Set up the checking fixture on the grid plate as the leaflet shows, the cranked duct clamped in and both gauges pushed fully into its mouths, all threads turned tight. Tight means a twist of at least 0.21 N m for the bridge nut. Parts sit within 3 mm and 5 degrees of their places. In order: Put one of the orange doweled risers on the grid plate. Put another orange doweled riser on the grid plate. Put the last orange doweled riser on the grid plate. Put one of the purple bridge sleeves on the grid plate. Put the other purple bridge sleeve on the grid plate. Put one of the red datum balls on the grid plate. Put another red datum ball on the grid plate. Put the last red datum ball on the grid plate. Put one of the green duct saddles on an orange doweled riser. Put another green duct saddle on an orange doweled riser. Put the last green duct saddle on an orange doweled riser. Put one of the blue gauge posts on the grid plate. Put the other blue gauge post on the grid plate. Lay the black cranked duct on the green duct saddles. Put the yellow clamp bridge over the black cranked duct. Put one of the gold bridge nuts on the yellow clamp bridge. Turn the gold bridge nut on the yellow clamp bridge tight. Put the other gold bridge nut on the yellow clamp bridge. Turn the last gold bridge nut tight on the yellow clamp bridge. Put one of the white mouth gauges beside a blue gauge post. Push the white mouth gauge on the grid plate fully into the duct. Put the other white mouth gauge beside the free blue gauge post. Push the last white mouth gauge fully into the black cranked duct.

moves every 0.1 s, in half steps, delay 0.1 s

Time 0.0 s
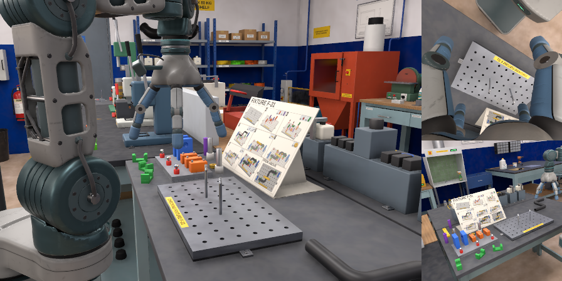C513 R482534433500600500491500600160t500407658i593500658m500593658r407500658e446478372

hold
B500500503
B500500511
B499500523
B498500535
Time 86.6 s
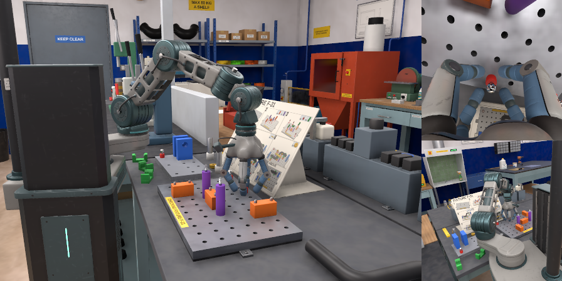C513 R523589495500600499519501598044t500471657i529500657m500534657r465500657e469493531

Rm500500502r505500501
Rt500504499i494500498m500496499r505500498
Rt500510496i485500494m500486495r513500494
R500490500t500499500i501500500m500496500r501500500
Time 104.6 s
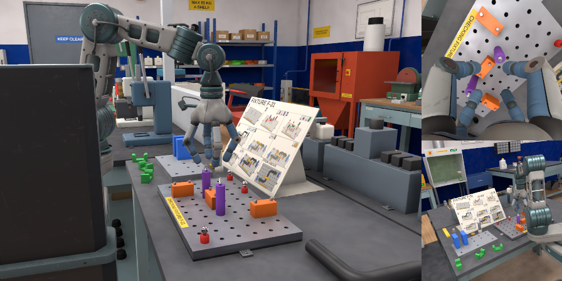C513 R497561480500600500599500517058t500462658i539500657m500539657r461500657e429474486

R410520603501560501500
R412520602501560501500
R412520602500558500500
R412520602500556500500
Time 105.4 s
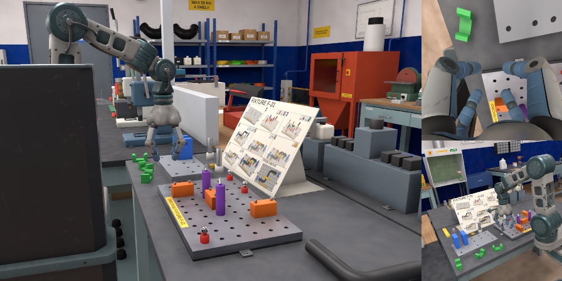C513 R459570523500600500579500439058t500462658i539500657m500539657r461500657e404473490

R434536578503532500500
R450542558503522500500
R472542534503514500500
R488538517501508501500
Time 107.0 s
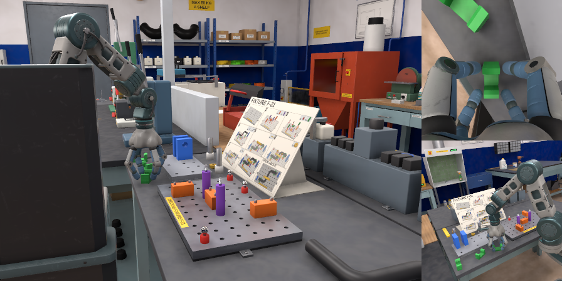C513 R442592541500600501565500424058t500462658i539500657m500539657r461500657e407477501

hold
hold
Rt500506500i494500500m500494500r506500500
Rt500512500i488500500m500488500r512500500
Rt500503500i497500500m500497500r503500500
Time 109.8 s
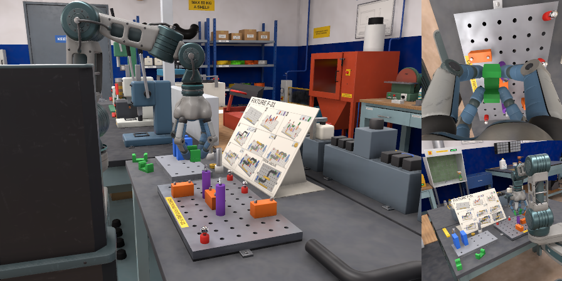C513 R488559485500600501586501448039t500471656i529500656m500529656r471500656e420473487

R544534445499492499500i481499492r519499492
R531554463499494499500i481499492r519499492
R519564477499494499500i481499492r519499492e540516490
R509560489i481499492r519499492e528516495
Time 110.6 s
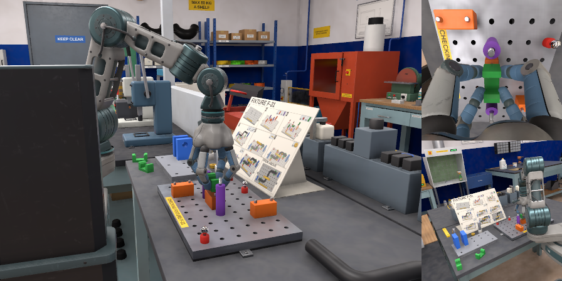C513 R500576471500600500590500456039t500471656i529500656m500529656r471500656e438477482

Ri481498492r519498492
Ri481498492r519498492
R499500501i481498492r519498492
R499504501i481498492r519498492
R499506501503498500500i481498492r519498492
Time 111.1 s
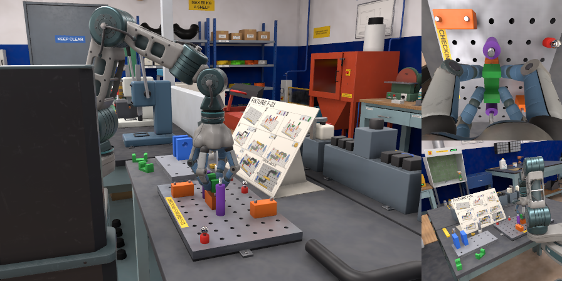C513 R500576471500600500590500456039t500471656i529500656m500529656r471500656e437477482

R499508501i481498492r519498492
R500508500500500500500i481498492r519498492
R500508500i481498492r519498492
R500508500i481498492r519498492
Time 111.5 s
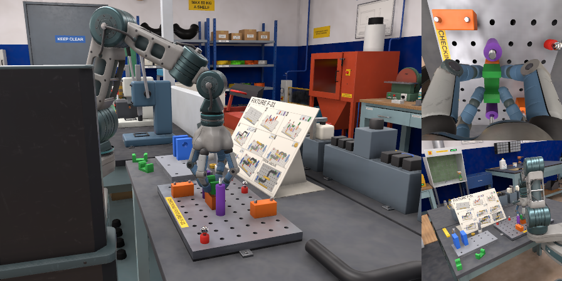C513 R500577471500600501590501456039t500471656i529500656m500529656r471500656e438477482

R500508500i481498492r519498492
R500506500i481498492r519498492
Ri481498492r519498492
Ri481498492r519498492
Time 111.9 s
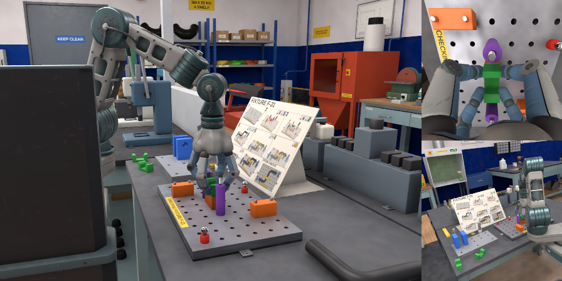C513 R500579471500600501590501456039t500471656i529500656m500529656r471500656e439477482

Ri481498492r519498492
Ri481498492r519498492
Rt500509496i485498494m500486494r515498494
Rt500503499i495499498m500495498r505499498
Rt500499500i501500500m500501500r499500500
Rt500497500i503500500m500503500r497500500
Rt500495500i505500500m500505500r495500500
Rt500488500i512500500m500512500r488500500
Rt500488501i512500501m500512501r487500501
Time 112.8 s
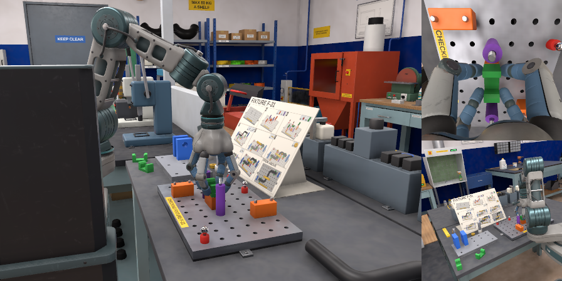C513 R500579471500600501590501456048t500466656i533500656m500533656r467500656e439477482

Rt500493501i508500501m500508501r492500501
Ri503500501m500503501
hold
R500496500r501500500
R500474500
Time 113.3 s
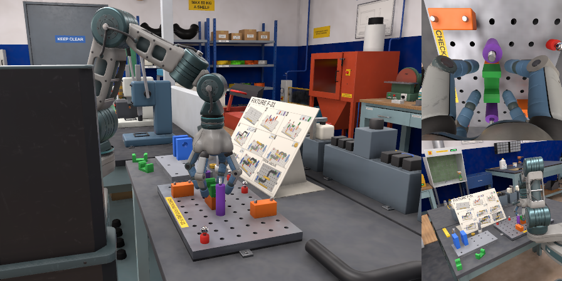C513 R500579471500600501590501456066t500457657i543500658m500543657r457500657e439477482

R500448503t500504500i496500500m500496500r505500500
R494432511500498500500t500504499i493500499m500493499r506500499
R485430522500496500500t500503500i496500500m500496500r504500500
R472444543500494500500t500505499i492500498m500492498r508500498
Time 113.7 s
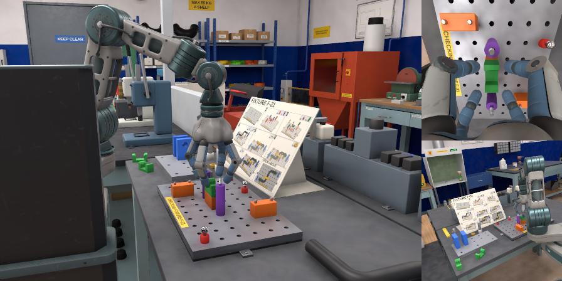C513 R499570472500600501590500457061t500460657i540500658m500540657r460500657e434476483

R458462564501494501500t500499500i499500500m500500501r500500501
R443482589501492501500t500500501i501500500m500501500
R433496604499488501500t500499501m500503501r497500501
R427506612499486501500
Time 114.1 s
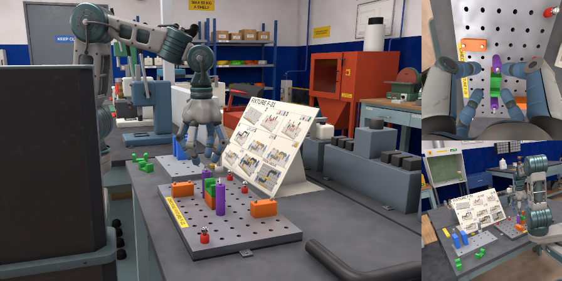C513 R491561485500600501592501461056t500462657i536500657m500537657r463500657e422474486

R425512613500486500500
R427514615500484500500
R425512616500484500500
R425512616500484500500
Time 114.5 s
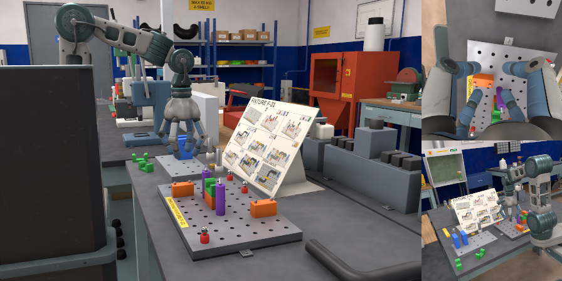C513 R475563509500600500596500471057t500462658i538500657m500538658r462500658e410473489

R424512615501484501500
R425512616503482500500
R425512616503482500500
R425514616501484499500
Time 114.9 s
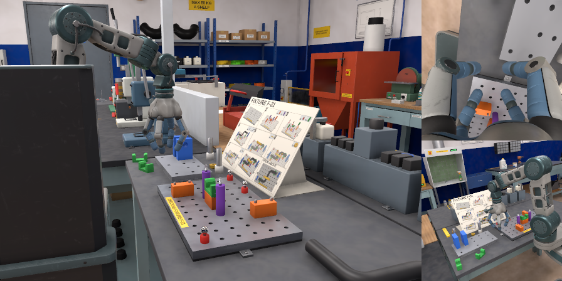C513 R459565533500600500598500483057t500462658i538500657m500538658r462500658e406474492

R427516615500486500500
R433522609501488501500e497518558
R440532597501490501500
R454546573503492500500
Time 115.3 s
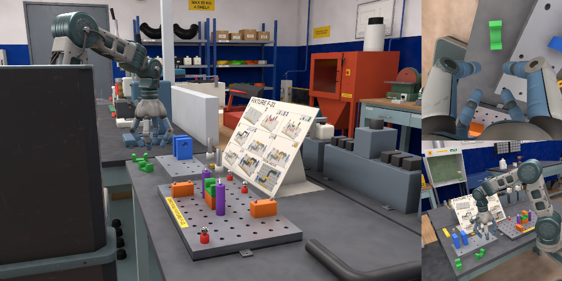C513 R444569557500600499600500493057t500462658i538500657m500538658r462500658e405477503

R470554550503494500500
R486552529503496500500
R495542513
R501524501
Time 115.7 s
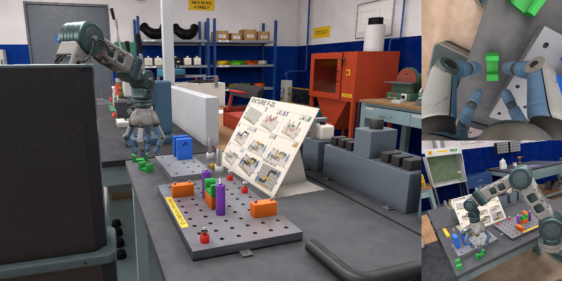C513 R436579569500600499600500497057t500462658i538500657m500538658r462500658e406482512

R501508499
hold
hold
R501524499
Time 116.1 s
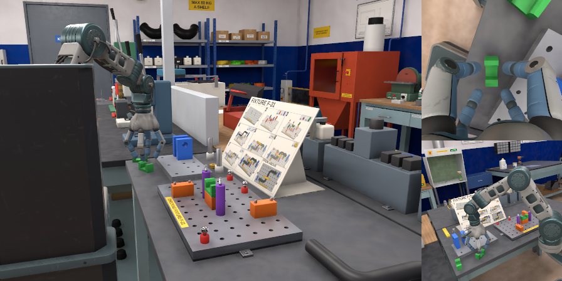C513 R436582569500600500600500498057t500462658i538500657m500538658r462500658e406482513

R501548499500498500500
R500554500
R500546500
R501526499
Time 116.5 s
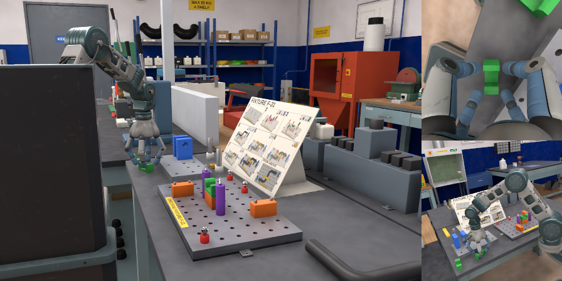C513 R436590569500600500600500499057t500462658i538500657m500538658r462500658e408485516

hold
R500500500
Rt500507500i495500501m500494500r506500500
Rt500512500i489500501m500488500r512500500
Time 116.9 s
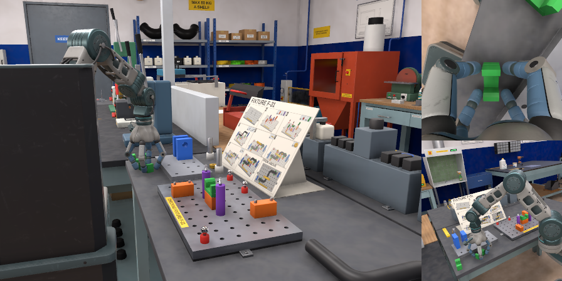C513 R436593569500600500600500498057t500462658i538500657m500538658r462500658e409486518

Rt500508500i489500500m500489500
Rt500505498i493500498m500493498r507500498
Rt500509496i486500494m500486494r513500494
Rt500514493i479500489m500478489r521500489
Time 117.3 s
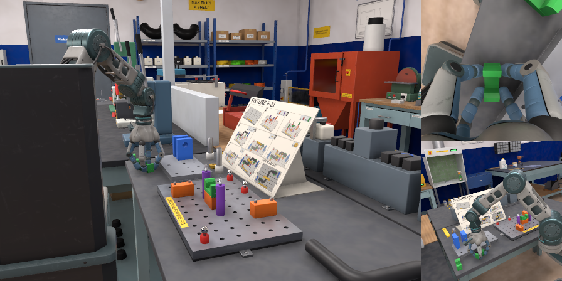C513 R436593569500600500600500499042t500470658i532500658m500531658r469500658e408486518

Rt500514494i478500490r522500490
hold
Ri480500491r520500491
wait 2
R504476493500498500500
R513450482500494500500
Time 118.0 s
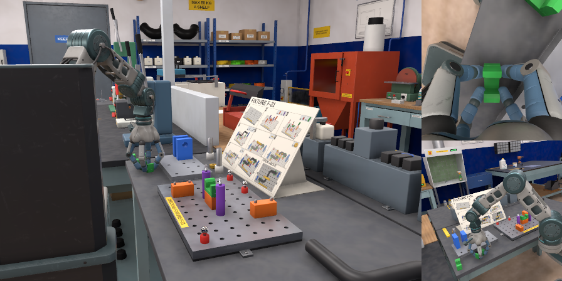C513 R436594569500600500600500499038t500472656i530500657m500529657r471500657e409486518

R534438460500490500500
R553442437500486500500
R571452418500482500500
R583462401499478501500
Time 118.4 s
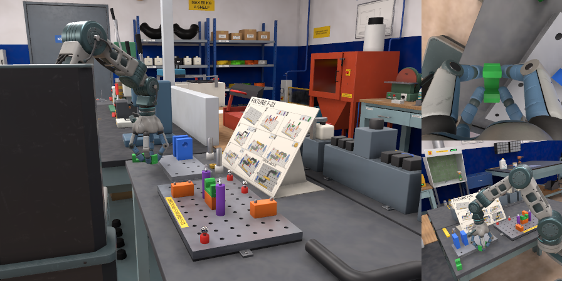C513 R442582562500600501600500505038t500472656i530500657m500529657r471500657e408480509

R589468396499474501500
R590470394499472501500
R589470393497470500500
R589470393499468499500
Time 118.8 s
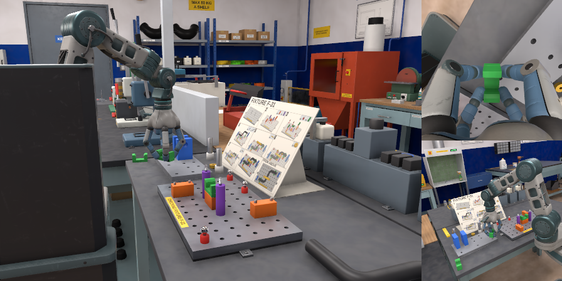C513 R460575540500600501597500523038t500472656i530500657m500529657r471500657e412476498

R591470393500468500500
R591470393499468501500
R590470394497466500500
R590470394499464499500
